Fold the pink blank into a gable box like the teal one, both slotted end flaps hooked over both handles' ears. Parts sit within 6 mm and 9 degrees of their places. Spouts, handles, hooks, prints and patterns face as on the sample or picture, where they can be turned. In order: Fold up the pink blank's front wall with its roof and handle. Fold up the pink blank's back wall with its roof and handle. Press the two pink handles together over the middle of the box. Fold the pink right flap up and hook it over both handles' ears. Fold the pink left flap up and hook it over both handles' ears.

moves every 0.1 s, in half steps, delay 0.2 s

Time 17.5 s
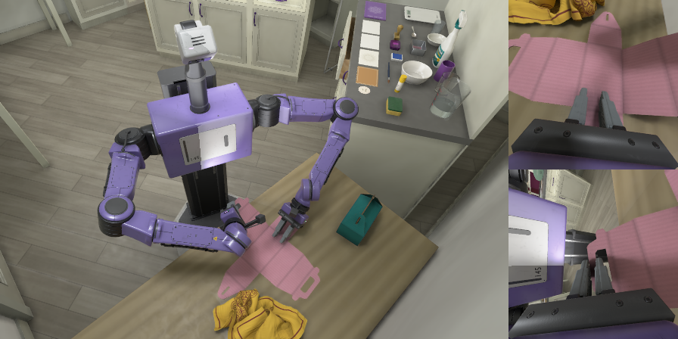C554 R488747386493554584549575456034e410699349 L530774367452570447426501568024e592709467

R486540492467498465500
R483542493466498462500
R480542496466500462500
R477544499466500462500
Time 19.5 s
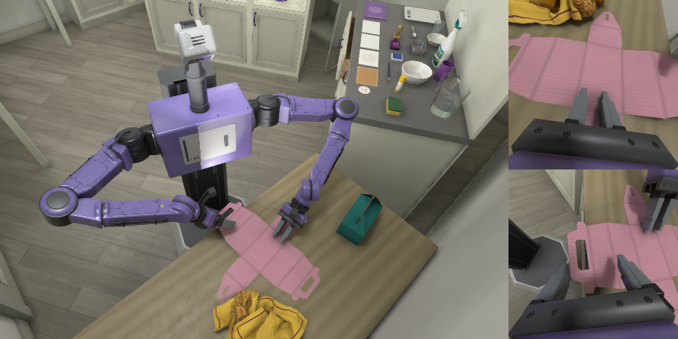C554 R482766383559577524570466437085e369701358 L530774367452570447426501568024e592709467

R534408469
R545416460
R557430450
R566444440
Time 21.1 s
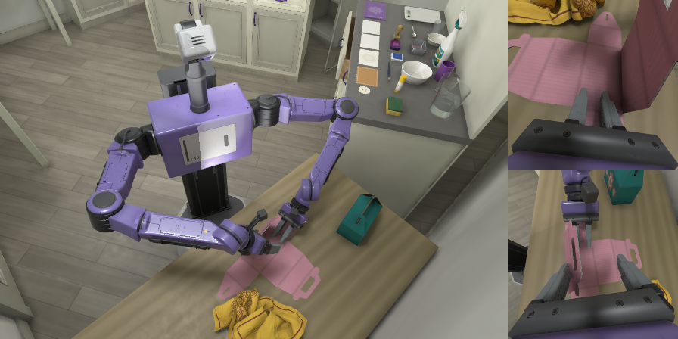C554 R521743347549581533574482435085e416695350 L530774367452570447426501567024e592709467

R537570463512500513500
R517552470510502513500
R488516467508502507500
R458490459508502506500
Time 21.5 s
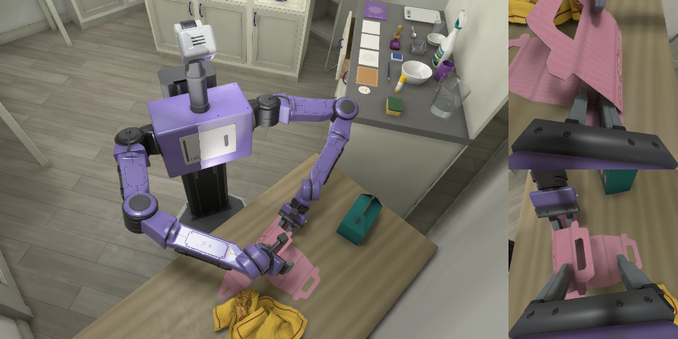C554 R529754340542581540575494434085e432702353 L530774367452570447426501567024e592709467

R428474460508500501500
R409470465507500499500
R401476479506500496500
R407480490
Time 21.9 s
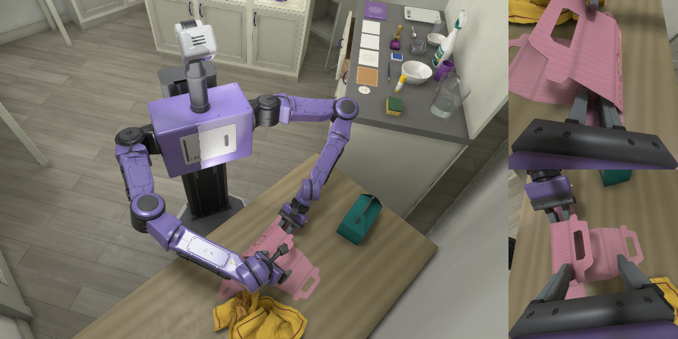C554 R523753334540581544574500433085e427701351 L530774367452570447426501567024e592709467

R434488497
R463494500
hold
R497500501502498501500
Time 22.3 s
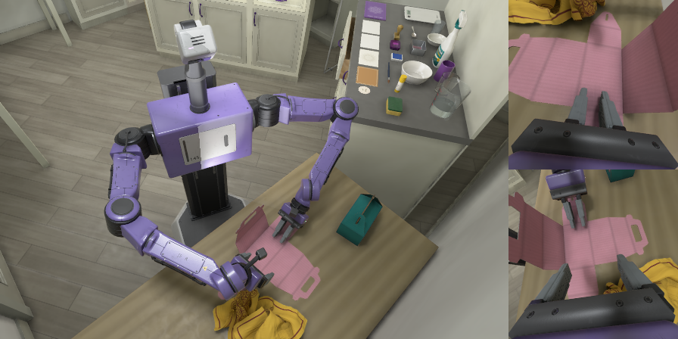C554 R510750333541579545574499433085e414699349 L530774367452570447426501567024e592709467

hold
hold
hold
R498526516503500497460 L506490496506498496500
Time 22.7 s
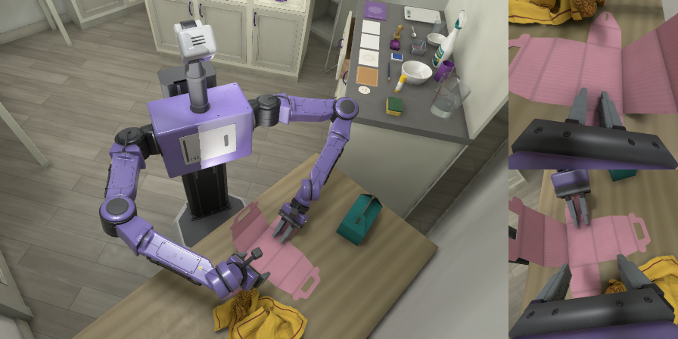C554 R509750333541579546575500433085e413699349 L530774367452570447426501567024e592709467

R496552535506500496460 L513470488509498493500
R493578553507500494460 L525460476513496490500
R493588564507500492479 L535460462514498486500
R493588564507500492500 L548476440521498481500
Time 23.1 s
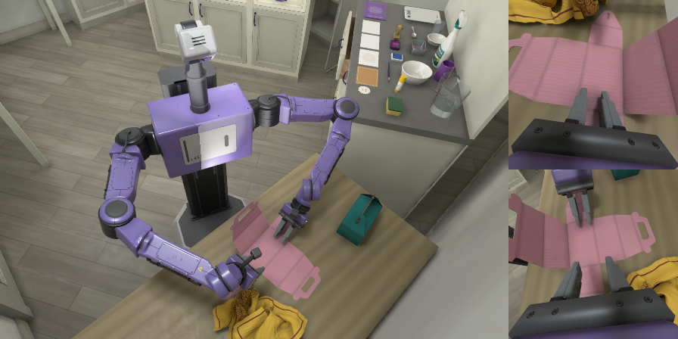C554 R508756337542577548575500434032e411703348 L532771366455573449426500567024e592708466

R496582557509500493500e481544499 L560492417527500476500
R501566539507500492500 L569500394531500472500e477472367
R505552526507500494500 L572506383534500471500e462468355
R505540515 L572506378534500469500e446474346
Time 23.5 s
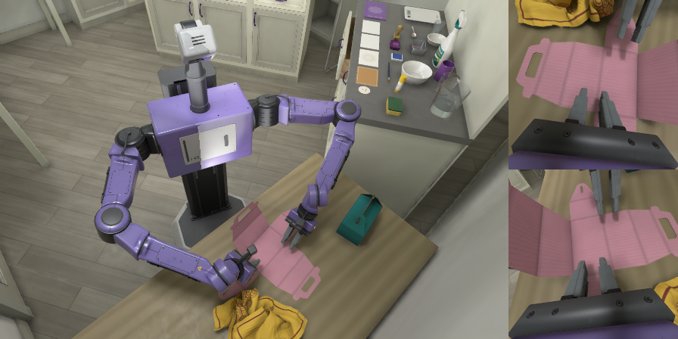C554 R508768346545573551575500434024e407710348 L540769355463584459425500566024e591703453

R504532510503500497500 L570506377534498469500
R504524506503500497500 L566508380535498467500
R503520503 L561512389535500467500
L546514413532500470500
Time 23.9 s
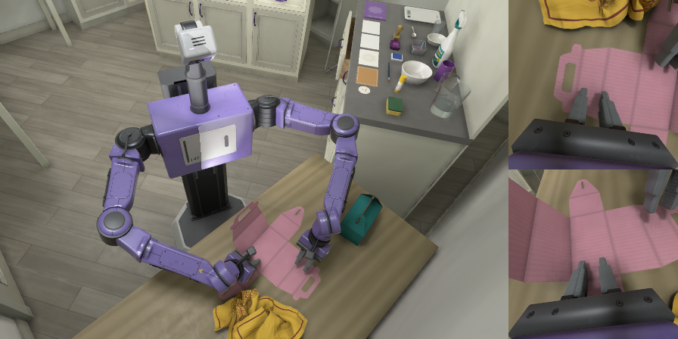C554 R508774348547571552575500434024e407714348 L551770336478594476425499566024e582699429

L531518441528500473500
L516524466522500477500
L509532484519500480500
L505534493516500483500
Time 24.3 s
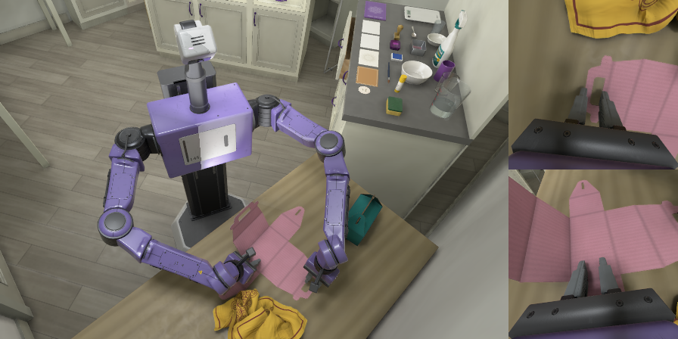C554 R509774348548570553575500434024e407715348 L557772325492599492425499566024e566700411

L503530497512500487500
L503520499507500492500
L501512498
hold
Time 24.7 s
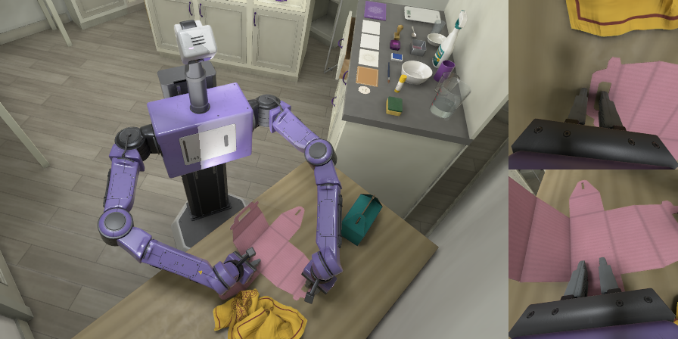C554 R509774348548570553575500434024e407715348 L558777324500600499425500566024e560702406

hold
hold
L501506498500500500497
hold
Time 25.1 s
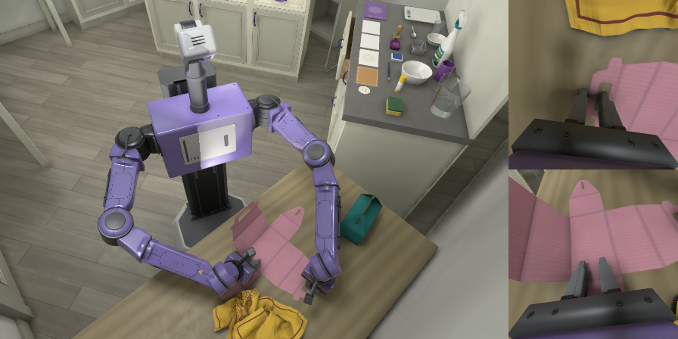C554 R509774348547570553575499434024e407715348 L558777324500600500425500566024e559702405

L503506497500500500497
hold
L503506497500498500497
hold
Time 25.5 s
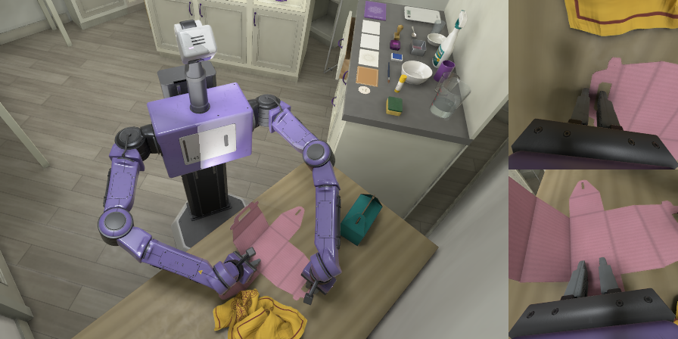C554 R509774348548570553575499434024e407715348 L557777324500600500425500567018e559702405

L503506497500500500497
hold
L501506498500500500497
hold
